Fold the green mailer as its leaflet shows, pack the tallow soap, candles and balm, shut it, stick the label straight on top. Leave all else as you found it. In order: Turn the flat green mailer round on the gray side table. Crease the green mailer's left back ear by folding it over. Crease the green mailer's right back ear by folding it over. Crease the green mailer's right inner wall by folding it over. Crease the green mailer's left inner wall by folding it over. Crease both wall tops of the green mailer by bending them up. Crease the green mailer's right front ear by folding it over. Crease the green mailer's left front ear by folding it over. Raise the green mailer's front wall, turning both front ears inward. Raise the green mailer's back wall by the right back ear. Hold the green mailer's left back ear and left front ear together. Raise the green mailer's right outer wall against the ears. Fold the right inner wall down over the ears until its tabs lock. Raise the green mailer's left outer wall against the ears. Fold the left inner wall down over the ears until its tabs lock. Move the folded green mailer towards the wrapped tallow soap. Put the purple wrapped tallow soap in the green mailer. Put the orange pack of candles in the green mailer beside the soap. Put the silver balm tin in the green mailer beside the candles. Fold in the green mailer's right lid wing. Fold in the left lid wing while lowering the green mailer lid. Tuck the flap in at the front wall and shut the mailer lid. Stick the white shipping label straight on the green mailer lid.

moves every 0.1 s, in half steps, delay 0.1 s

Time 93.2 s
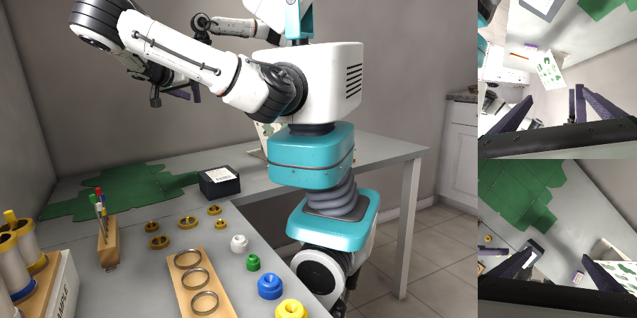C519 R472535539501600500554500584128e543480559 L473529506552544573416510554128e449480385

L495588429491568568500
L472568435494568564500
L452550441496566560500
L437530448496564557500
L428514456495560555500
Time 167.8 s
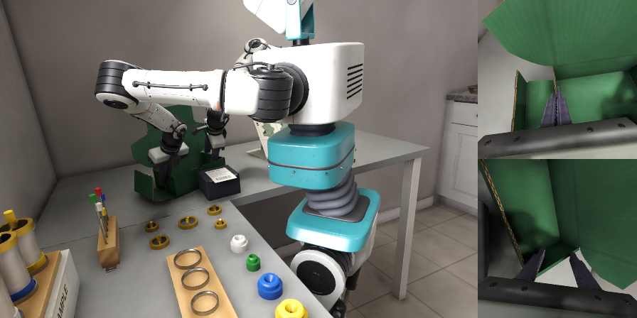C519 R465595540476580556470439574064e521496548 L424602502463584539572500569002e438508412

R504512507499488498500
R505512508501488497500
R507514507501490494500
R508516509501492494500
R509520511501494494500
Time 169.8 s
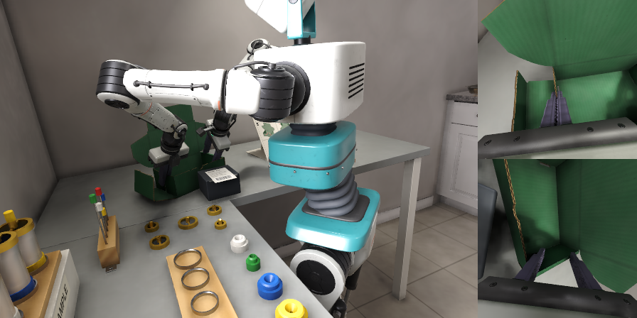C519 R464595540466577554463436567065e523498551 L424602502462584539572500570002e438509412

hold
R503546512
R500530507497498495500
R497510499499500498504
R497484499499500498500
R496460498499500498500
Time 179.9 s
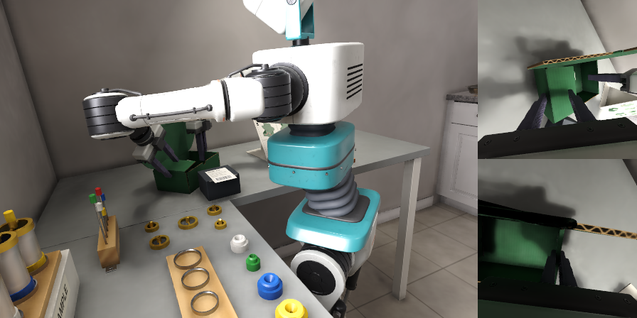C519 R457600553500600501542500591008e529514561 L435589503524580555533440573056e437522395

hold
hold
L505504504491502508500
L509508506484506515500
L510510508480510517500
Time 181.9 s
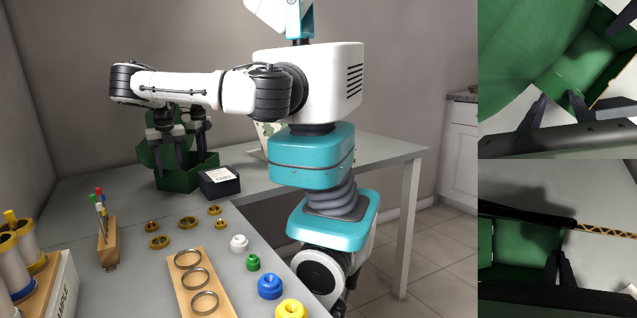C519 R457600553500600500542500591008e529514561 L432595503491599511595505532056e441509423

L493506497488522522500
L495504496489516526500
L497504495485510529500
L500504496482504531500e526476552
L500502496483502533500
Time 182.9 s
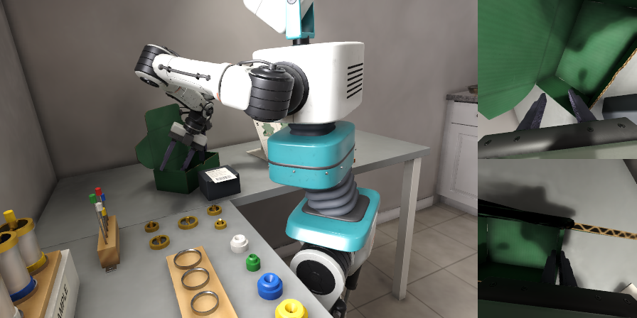C519 R456600553500600500543500590008e529514561 L432593503444582496582557510056e451501442

L501506497495518508500
L498506497
hold
hold
L497510495499500498500
L497516495
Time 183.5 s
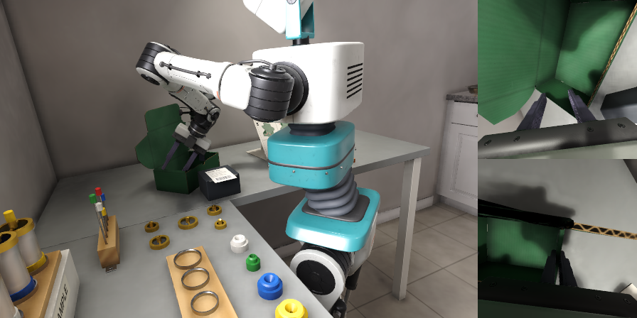C519 R456600553500600500542500591008e529514561 L433593503439579501579561500056e452500443

L496518493497506499500
L495518492496514498500
L493520490498518497500
L493520490497520495500
L492522488495520496500
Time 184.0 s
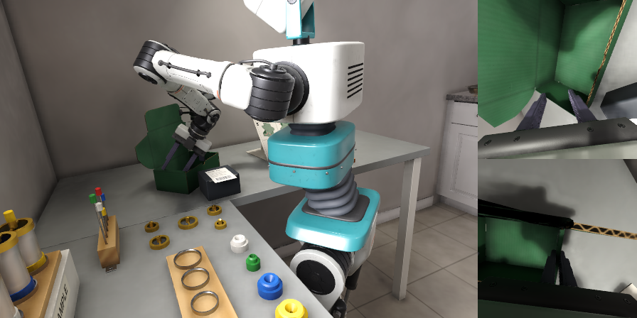C519 R456600553500600500543500590008e529514561 L433594503438578509578562492057e450498440

L494522487495518496500
L492524488494512494500
L492528488494506494500
L491532487492504495500
L490538488492504495500
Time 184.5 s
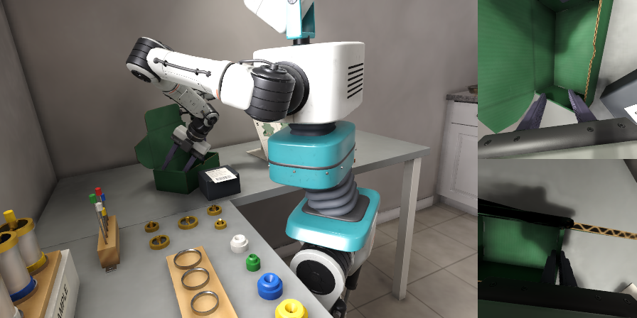C519 R456600553500600500543500590008e529514561 L433594503440578516576562483057e449497436

L488542489
L488542489
L487544492492502495500
L488546493
L488546493
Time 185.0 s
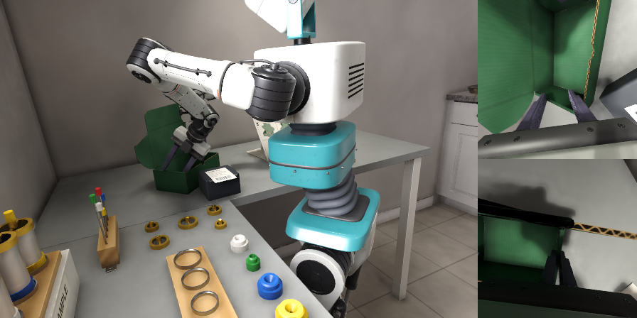C519 R457600552500600500543500590008e529514561 L433595503439578517576563482057e449498437

hold
hold
L493530497498500497500
L499512503500500500509
L500486504
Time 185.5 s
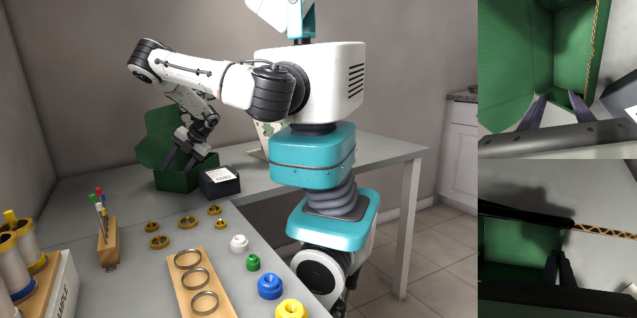C519 R457600552499600500543500590008e529514561 L433595503438577517575564482056e449498437

L502464503
L500466500
L498488501
R501516502 L498502501500500500500
hold
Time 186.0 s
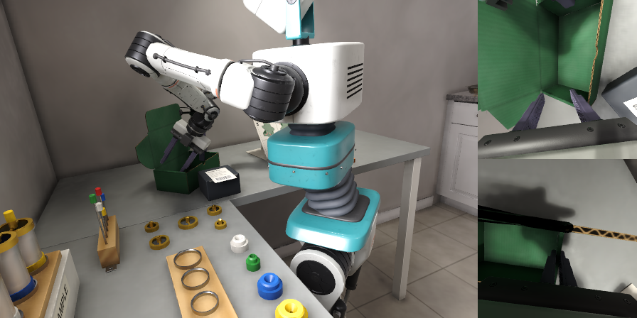C519 R457600553500600500542500591008e529514562 L433589503439577517575564482066e450494436

L498502501
hold
hold
R501510502500498500526 L500494500503488493500
R501504502 L502486499506474487500
R501502502 L501484497506468484500
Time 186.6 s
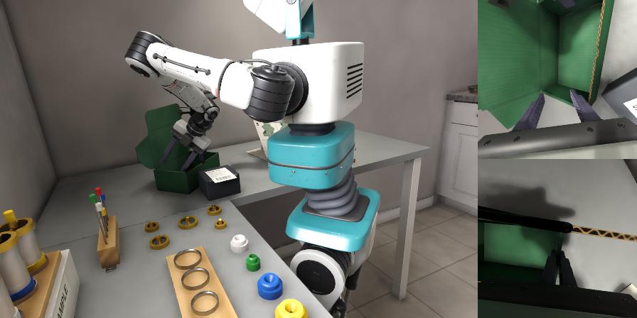C519 R457600553500600500542500591008e529514562 L433589503439578516577563485066e450494436

L501488497508468483500
L500490496508468483500
L498492494508468483474
L497492495506468484500
R500492500 L497492495506468484500
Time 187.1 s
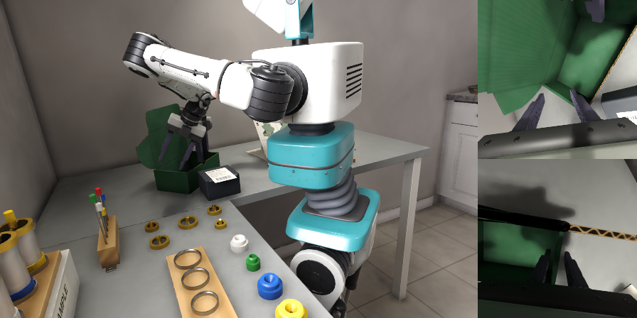C519 R457600553500600500541500591034e529514562 L433585502451587504586548517066e448495434

R500456500 L495492496508468483500
R502420499500502500500 L495492496508468483500
R516426502502516499500 L494494494506468484500
R531454504502530499500 L492498495506468484500
R545474507502536499500 L493502497508468483500
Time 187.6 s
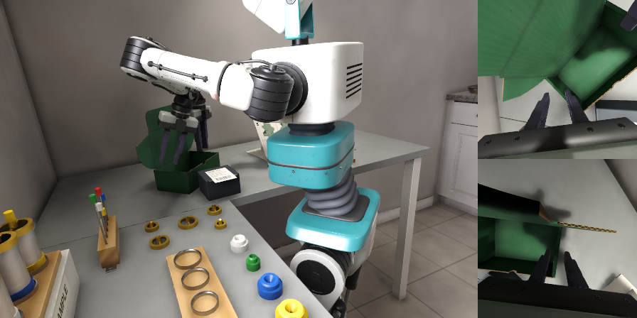C519 R458587553499600501546500589034e532507563 L432583501464593497583534544040e447497432

R549482506502536499500e539472520 L494506499508468483500
R551484505503536498500 L496512498506468484500
R551486505503536498500 L501516497506468484500
R551490505502536499500 L503514501508468483500
R554490506501536497500 L504514500508468483500
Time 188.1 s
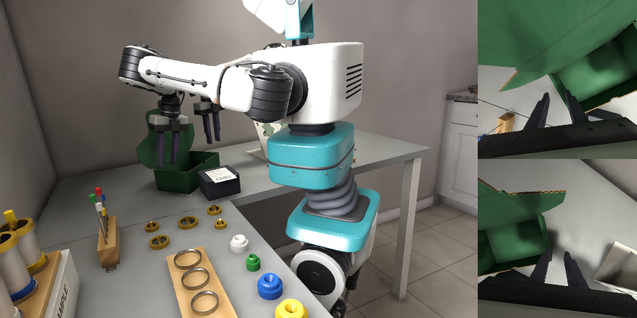C519 R471581555501600504573497568034e543500569 L431585500480598495570517569040e445501431

R554488506501536497500 L504516500507468486500
R553490504502536499500 L504518502507468486500
R553490504502536499500 L504526502507470486500
R552490507502536499500 L504536502506476487500
R553490504502536499500 L503552501503486493500e497524499
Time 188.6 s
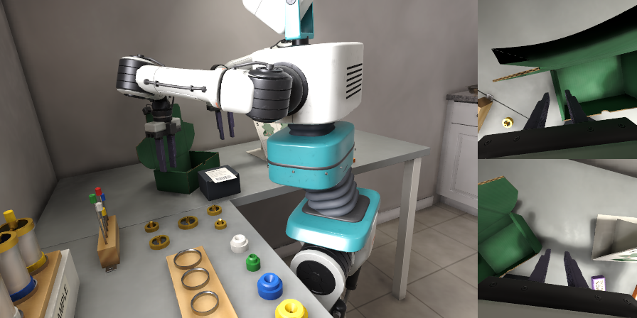C519 R486578556502600505592496539034e555497573 L432590501496600499547503588040e443507428

R553490504503536498540 L500558500502496499460e499524506
R553490504503536498540 L500538500
R553490504503536501540e547490506
R554490503503536501540
R554490503502536499540
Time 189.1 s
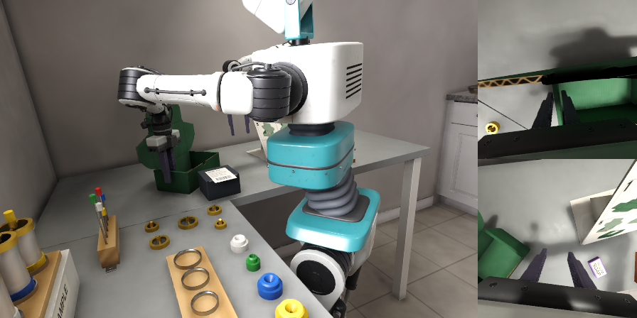C519 R502575558504600507600496502074e571495576 L432600501499600500542500591009e442512429

R553490504503536498540
R551490505504536500500
R553490504503536501500
R553490504502536499500
R553490504503536498500
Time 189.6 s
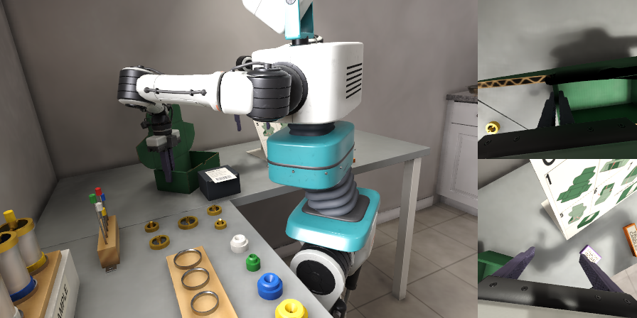C519 R515572559506599508596496471114e582496577 L432600501500600500542500591008e442512429

R553490504504536500500
R553488504504534500500e549506495
R554490503504534500500
R554490503504536500500 L500500500
R554490503504536500500
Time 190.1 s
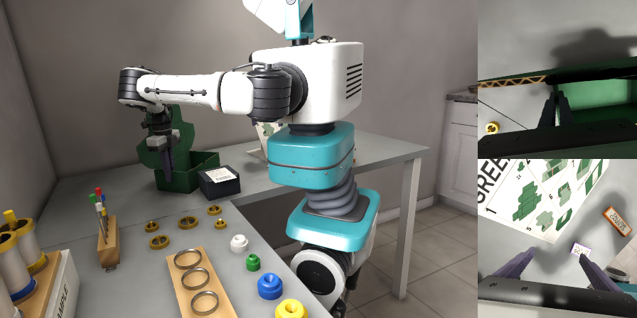C519 R530569560509599510580498440114e595499576 L432600501500600500542500591008e442512429

R552490502503536498500
R549492502503534498500
R530494502502520499500
R510498501
hold
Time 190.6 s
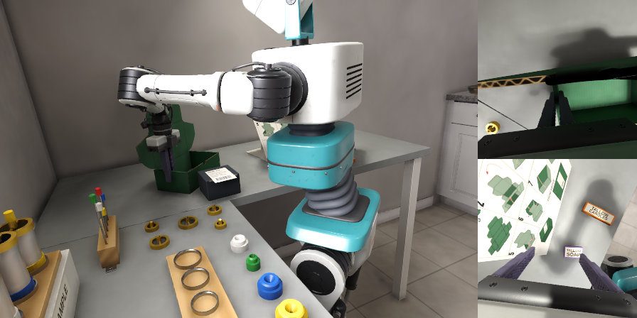C519 R542567561512599510559501419114e607506574 L432600501499600500542500591008e442512429

hold
hold
hold
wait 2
R503498501
L500498500
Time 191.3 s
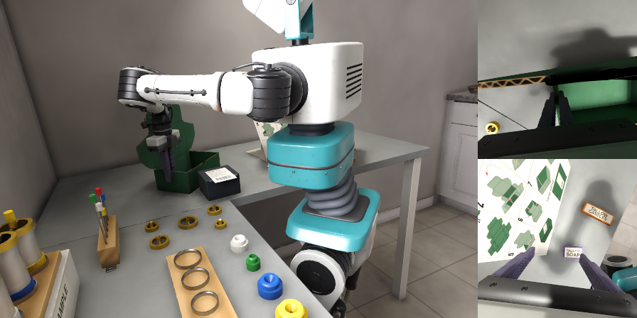C519 R542567561512599509559500419114e606506574 L432600501500600500542500591008e442512429

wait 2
L500500500
L500498500
L500488500
L500472500
L500446500
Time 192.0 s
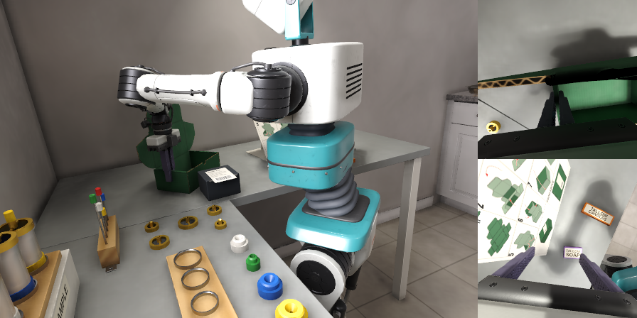C519 R543567561512599509559500419114e607507574 L432599501499600500542500591008e443511429

L502424499
L503414498
L506416494499504498500
L512426490499508498500
L521442481500510500500
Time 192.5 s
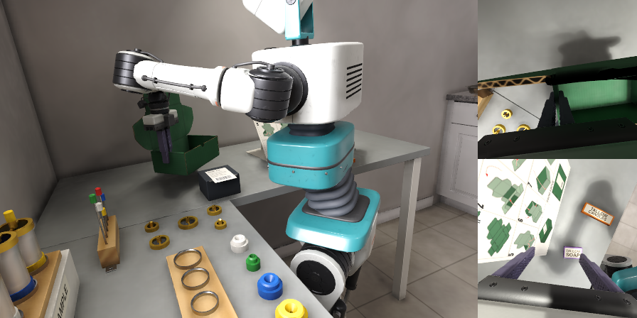C519 R543567561512599509559500419114e607507574 L433577500500600500544500590008e443500425

L529458474500514500500e499468469
L532472472502516499500
L535484473501516497500
L533492474499516498500
L520496483
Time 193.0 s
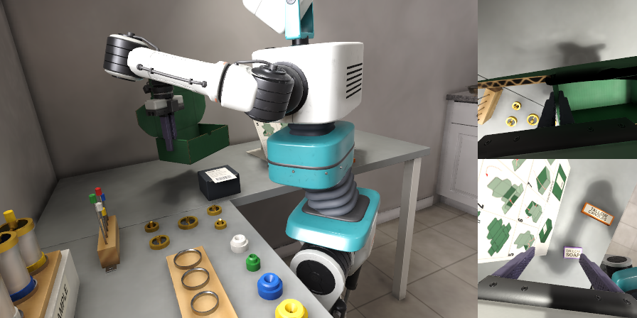C519 R543567561512599509559500419114e607506574 L441569494499600500555500584008e443495418

hold
hold
hold
hold
B492500502
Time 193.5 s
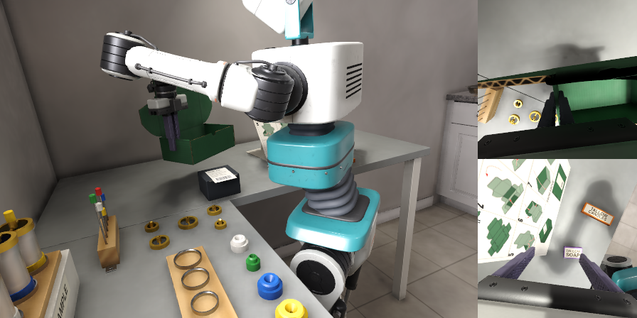C519 R543567561512599509559500419114e607506574 L443569491500600500558500582008e442494417

B478500506
B463500510
B452499513
L502498499503502501500 B444499515
L501500502 B442499515
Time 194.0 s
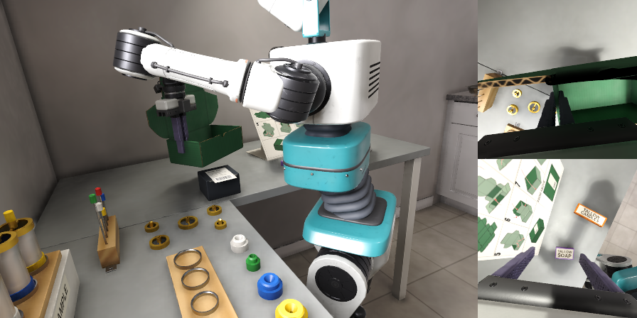C519 R551567553512599510561500421114e615506568 L454569481500600500556500583008e455495406

B445500514
B452500513
B463499510
B477499507
hold
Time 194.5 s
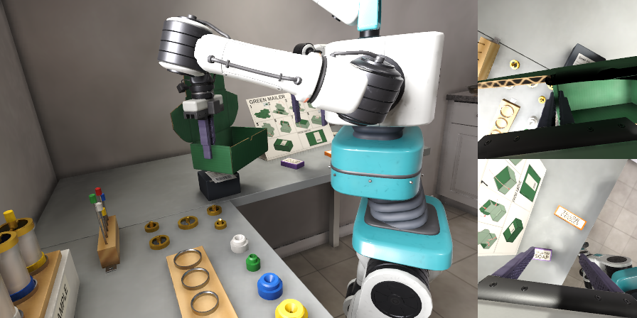C519 R570566538511599511565501424114e633506556 L477568461499600501552500585008e481495386

hold
hold
hold
hold
hold
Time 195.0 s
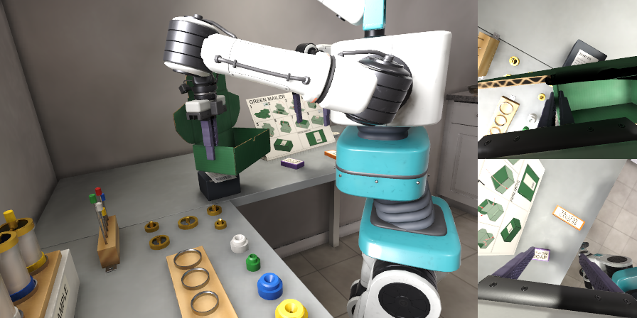C519 R571567537512599510566500425114e634506556 L478569460500600500551500586008e483495385

hold
R476528506
R455558513
R446568513499498498500
R443568512e438500511
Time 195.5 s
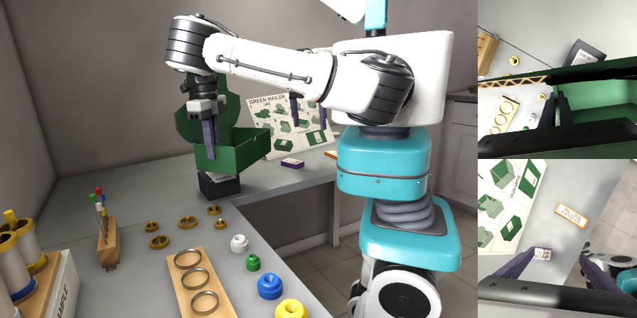C519 R566573538512599510566500425114e629505557 L478569460500600500551500586008e483495385

R444568510e437506509
R446568509e439502505
R455574508
R468574508501498502500e464526505
R485546506e484526504
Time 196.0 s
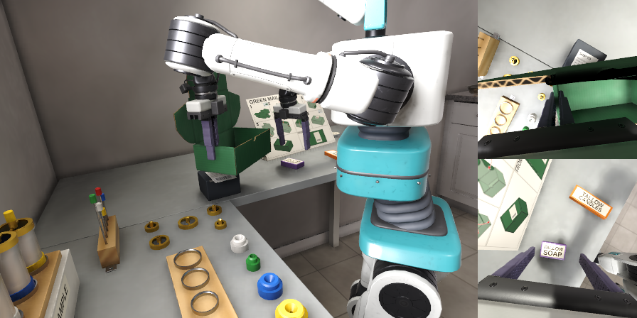C519 R551594541513599510566499425114e610507559 L478569460500600500551500586008e483495385

R496516502e499516503
Re505504502
hold
R500506500
R502536504
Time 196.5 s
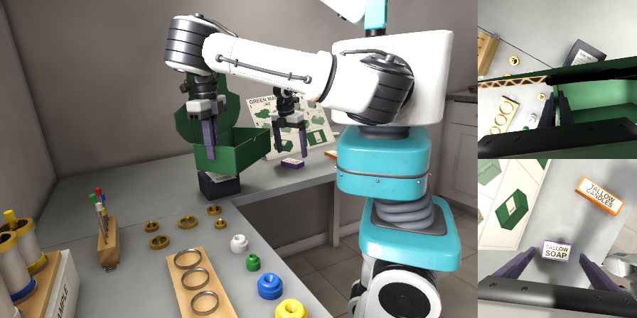C519 R550598542512599511567500426114e609509559 L478569460500600500551500586008e483495385

R504566507
R505558504
R504532503
R501512502
hold
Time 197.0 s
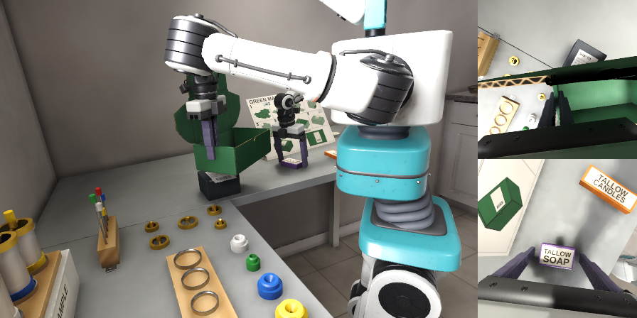C519 R551610543512599511567500426114e607513559 L478569460500600500551500586008e483495385

hold
R499500498500500500468
hold
hold
hold
hold
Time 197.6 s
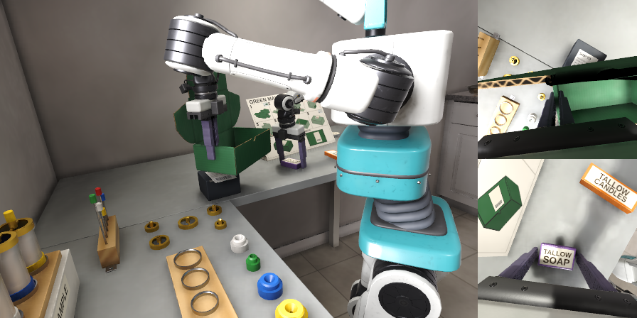C519 R551610543512599511567500426089e607513559 L478569460500600500551500586008e483495385

hold
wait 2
R500484500
R500464500
R501432502
R501408502e526468497
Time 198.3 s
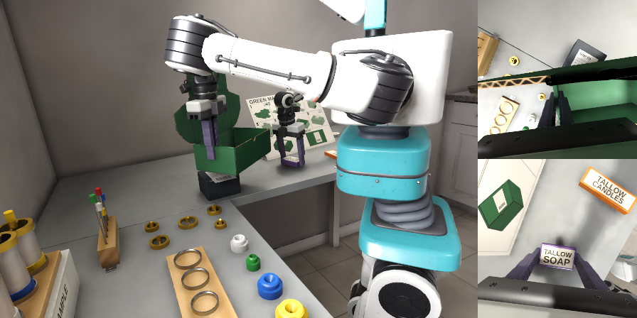C519 R551607543512599511567500426085e609512559 L478569460500600500551500586008e483495385

R500402500e523466497
R500414500500500500500e516474496
R500448500
hold
hold
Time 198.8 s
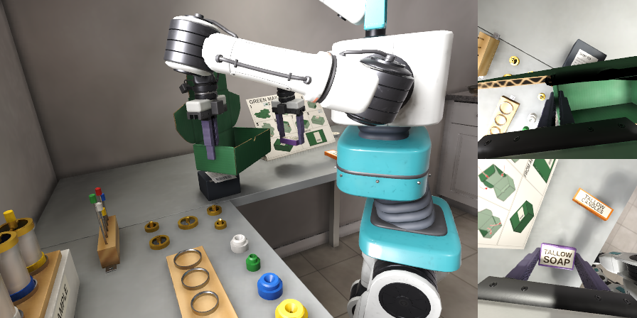C519 R551585543511599510567500426085e614505558 L478569460500600500551500586008e483495385

hold
hold
hold
B501500496
B501500485
B500500470
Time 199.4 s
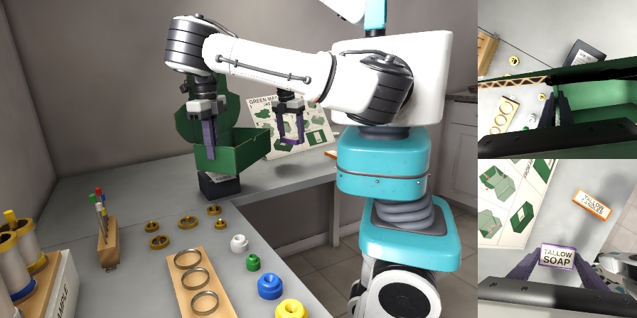C519 R551585543512599510567500425085e614505558 L478569460500600500552500586008e483495385

R503500501 B499500456
L504498502 B500500444
R503498501 B500500435
L500500503 B500500431
B500500431
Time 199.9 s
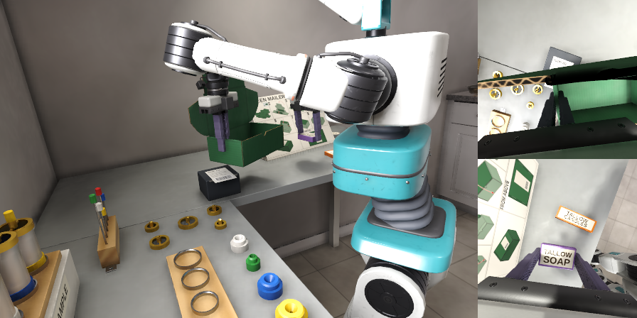C519 R573585549513599508552500415085e638505553 L487569481500600500566500575008e478495406

B500500435
B500500442
B500500453
B500500467
B500500483
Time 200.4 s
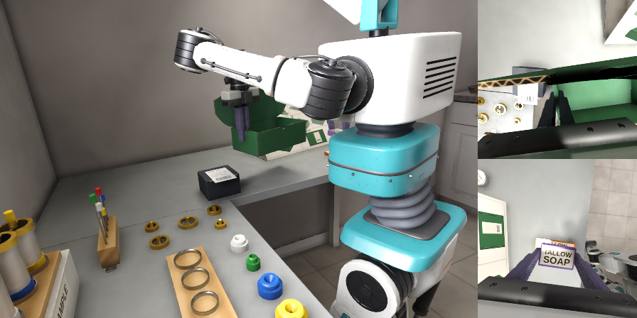C519 R603585551515599505531500405085e667505540 L503569504500600500582500558008e478495434

R497500500 L498500499
L497500498
hold
hold
hold
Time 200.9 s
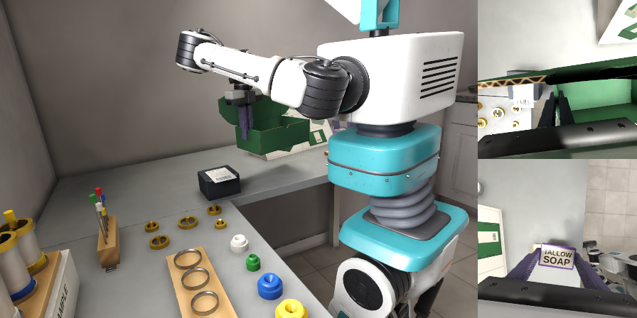C519 R607585551515599504528500404085e670505538 L505569507500600500583500555008e478495437

R480496490502488501500 L499528502
R457494481500474503500 L496560505
R447494478500470503500 L495582506
R448494479500470503500 L496588509
R451494479499470502500 L497584508
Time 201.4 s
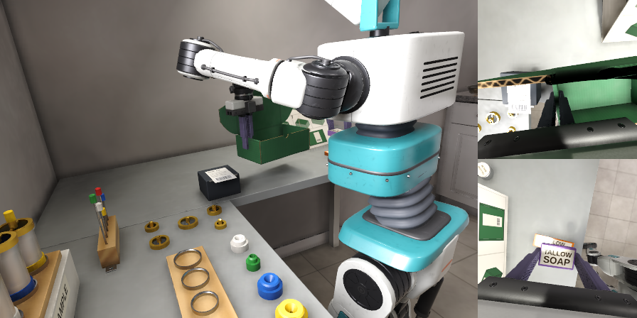C519 R598584547512599508545501411085e663503540 L504583508500600500583500555008e477503440

R449492478499470502500 L498574506
R448492479499470502500 L499556504
R448494479499470502500e457484508 L499538502e502512507
R450494480500470503500 L498524499
R450494480500470503500 L500514500500500500526
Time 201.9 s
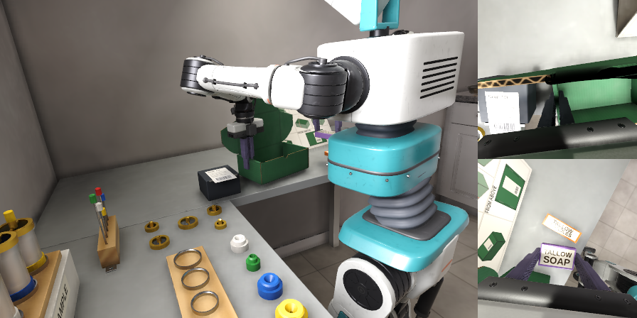C519 R584582541509599510569501427085e650500543 L504599509500600500583500555008e478509442

R448494479499470502500 L500508500500500500500
R447494481500470500500 L500502500
R447494484500470500500
R449496482500470503500
R449496482500470503500
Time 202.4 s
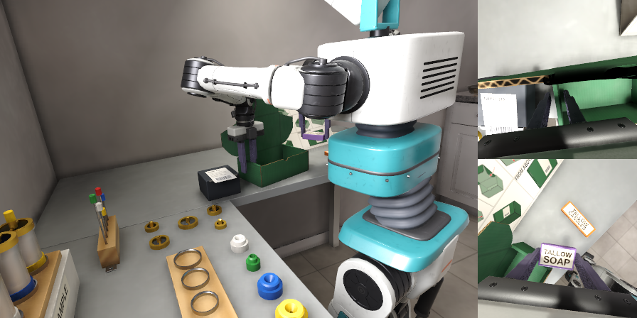C519 R571581536506599512585501448085e640499544 L504600509500600500583500555034e478510442

R447496484500470500500
R446496485500470500500e449492495 L500498500
R447496484502470501500 L500490500
R447496484502470501500 L500454500
R446496485502470501500 L497418498
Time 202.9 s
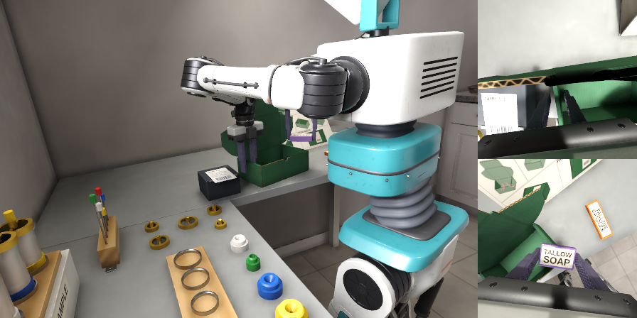C519 R555580531501599513597502477085e624498543 L504598509500600500583500555034e477508442

R446498485502470501500 L480420483
R446498485502470501500 L461444466499502502530
R445500487502470501500 L446464455
R444500488503470500500 L440474451
R447502488503470500500 L439480445
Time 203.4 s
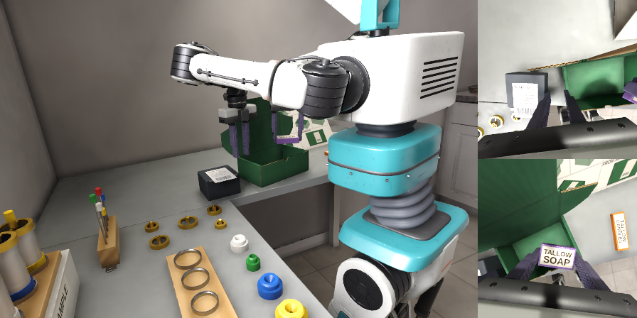C519 R542580527497599514600502503085e614499541 L496582503499600500584501555034e473501432

R447504488500470500500 L439480445e476490435
R446504490502472501500 L440480446498502499500e480490436
R446508492503472500500 L447480451
R446512492503470500500 L467490468
R449516495502470501500 L488496489500500500500
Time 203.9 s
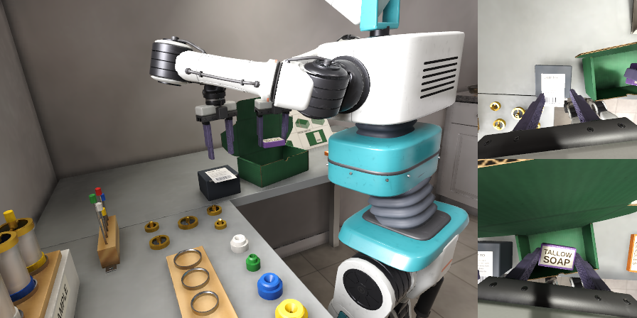C519 R527581524495599514595501531085e602502536 L480577488500600500584500554064e467500415

R457524498502470501500
R464530501500472500500
R478522499500482500500
hold
hold
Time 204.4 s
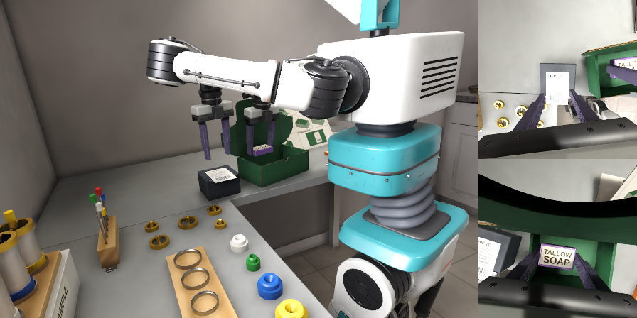C519 R516587524492599513584500554085e594507533 L479576487500600500584500554064e466500413

hold
R496538505
R493576510500498500500
R493592512
R493584512
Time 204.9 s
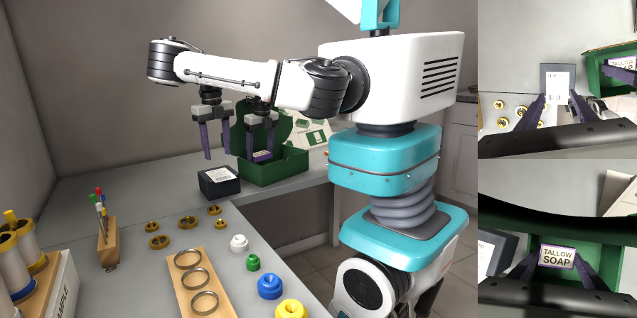C519 R515596524492599513584500555085e593512533 L479576487500600500584500554064e466500413

R495558506
R498530503502498501512 L500500500
R500512503
R500504500500500500500
hold
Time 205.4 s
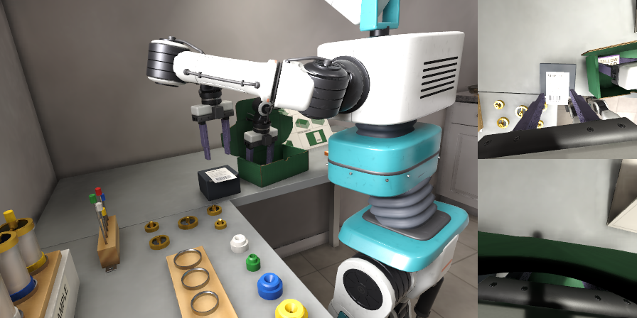C519 R514609526491599513583500556085e591520532 L479576487500600500584500554064e466500413

hold
hold
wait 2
R504462495
R507424490e512448507
R508408489
